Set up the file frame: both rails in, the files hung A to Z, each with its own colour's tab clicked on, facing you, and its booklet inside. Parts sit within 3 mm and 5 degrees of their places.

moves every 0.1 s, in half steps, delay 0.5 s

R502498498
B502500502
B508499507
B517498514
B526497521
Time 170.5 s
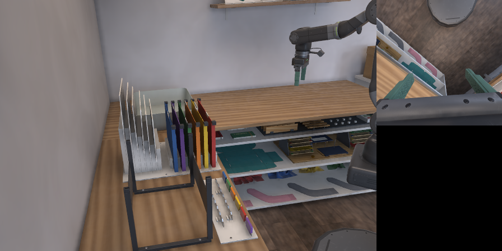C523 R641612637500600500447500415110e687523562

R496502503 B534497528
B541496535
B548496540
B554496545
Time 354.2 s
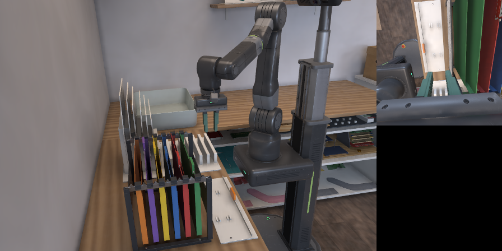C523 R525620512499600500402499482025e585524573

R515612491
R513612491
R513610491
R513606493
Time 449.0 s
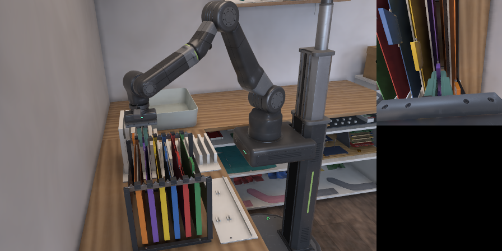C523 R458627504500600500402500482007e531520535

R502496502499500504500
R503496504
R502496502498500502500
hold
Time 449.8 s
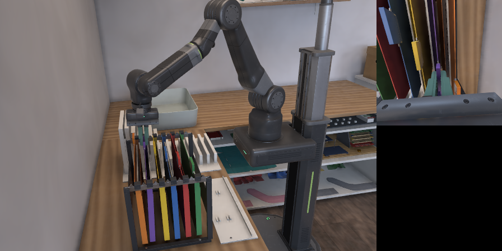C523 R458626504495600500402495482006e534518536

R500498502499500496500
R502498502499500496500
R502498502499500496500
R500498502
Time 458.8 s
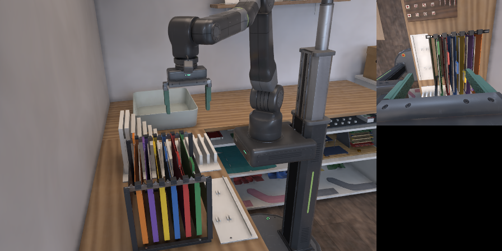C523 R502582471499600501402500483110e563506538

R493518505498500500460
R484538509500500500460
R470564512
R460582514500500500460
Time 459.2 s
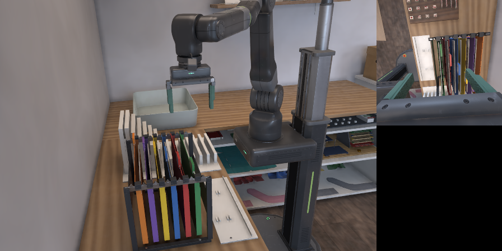C523 R504581470500600500401500483110e564506538

R458592516500500500460
R460590516500500500468
R472576512
R483562507498500500500
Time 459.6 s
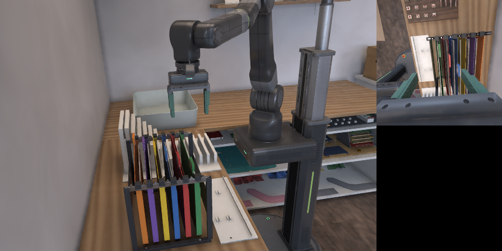C523 R500589471500600500402500483071e561508536

R495552505
R501552504
R502550502
R502548502
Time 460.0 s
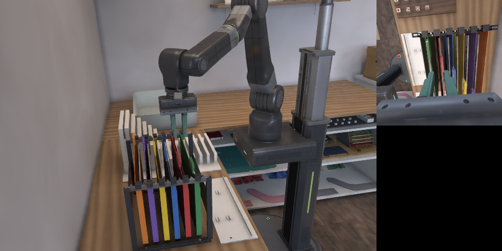C523 R492606473500600500402500483020e556511532

R500540502
R501530504
R503516504
hold
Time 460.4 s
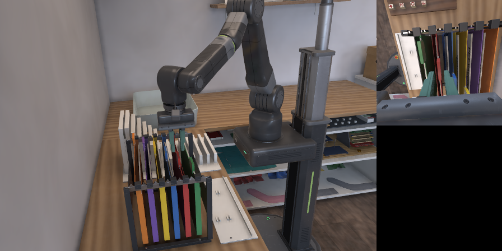C523 R491620473500600500402500483020e551514527

hold
hold
R500498502500500500480
hold
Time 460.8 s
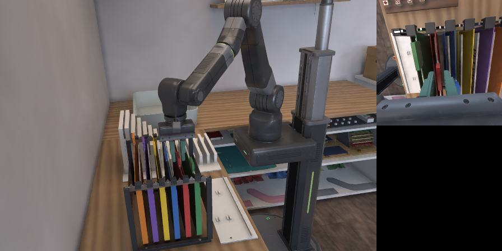C523 R491627473500600500402500483020e549516525

hold
hold
hold
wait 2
R502494502
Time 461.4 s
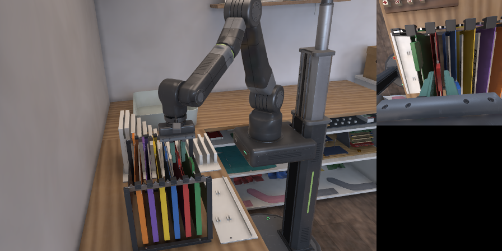C523 R491627473500600500402500483020e549516524

R502492502
R502492502498500502500
R501494504499500504500
R501494504501500506500
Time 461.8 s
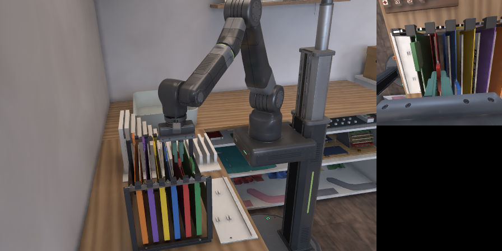C523 R491627473500600500402500483007e549516524

R503496504501500506500
R503498504501500506500
hold
R503496504500500502500
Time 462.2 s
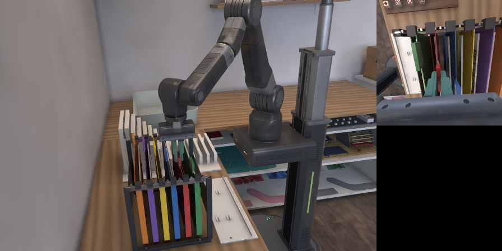C523 R491626473500600499402500483006e549516525

hold
hold
R500498502502500498500
R498498502
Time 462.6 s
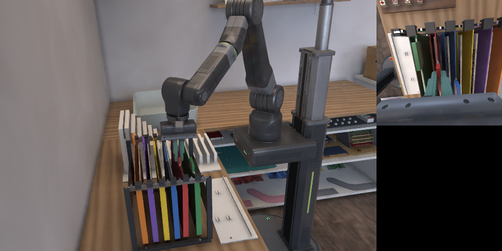C523 R491626473496600499402496483006e551515525

R498498502501500496500
hold
R500498502501500496500
hold
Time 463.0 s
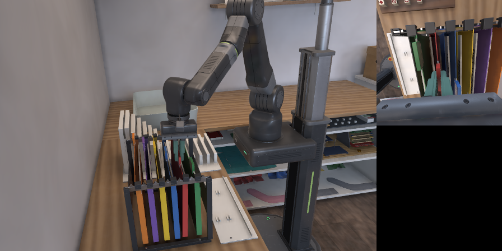C523 R491626473495600499402495483006e551515526

R501498504502500498500
R501498504
R500500502
R500500502
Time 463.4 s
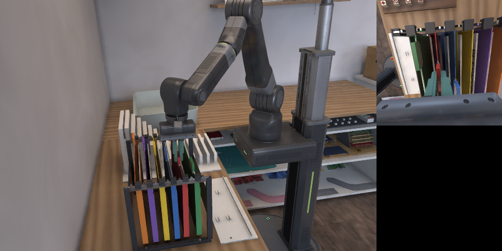C523 R491626473498600499402498483006e550516525

R502500502500500500513
hold
hold
R500498502
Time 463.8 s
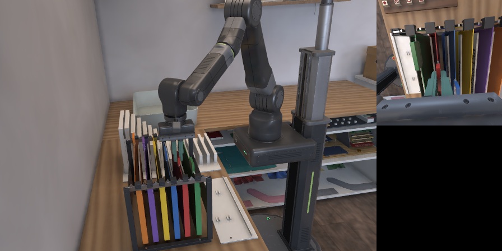C523 R491626473500600499401500483006e549516525

hold
hold
hold
R502476502
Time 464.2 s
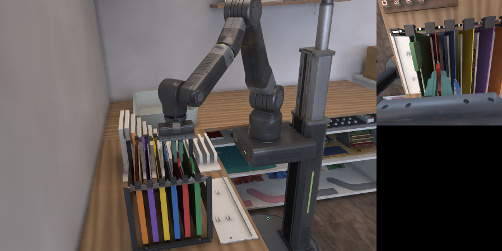C523 R491627473500600500401500483018e549516524

R502448502500500500540
R510418500500500500540
R520402498500500500540
R531392494500500500540
R539392492500500500540
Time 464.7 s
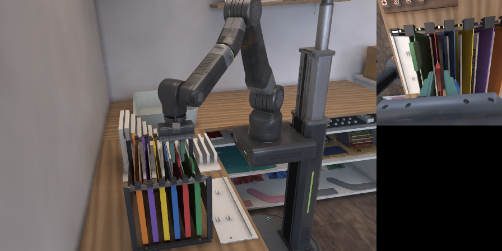C523 R490627473500600500401500483019e549516524

R543394491500500500540
R541398492500500498540
R531416494500500498532
R522442496
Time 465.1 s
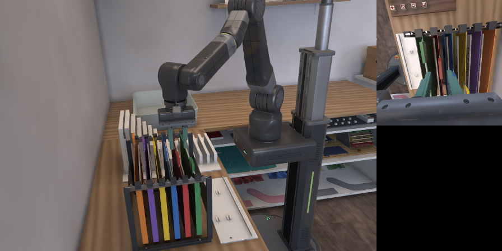C523 R492611473500600500401500483042e554512530

R512470500
hold
R502498502
hold
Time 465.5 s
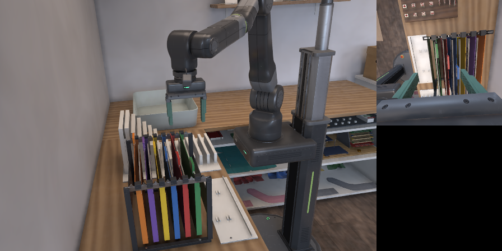C523 R501589471500600499401500483099e562507537

hold
hold
hold
hold
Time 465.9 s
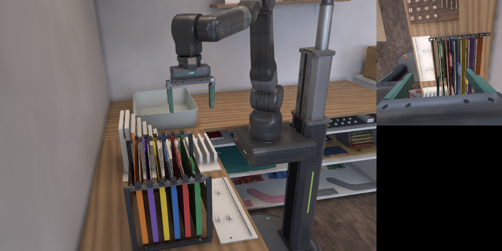C523 R504581470500600499401500483110e564506538

hold
hold
hold
hold
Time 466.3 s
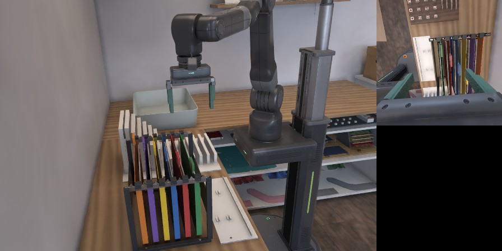C523 R504581469500600499401500483110e564506538

hold
hold
hold
hold
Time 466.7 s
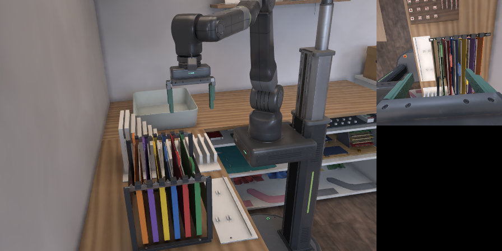C523 R504581470500600499401500483110e564506538

done
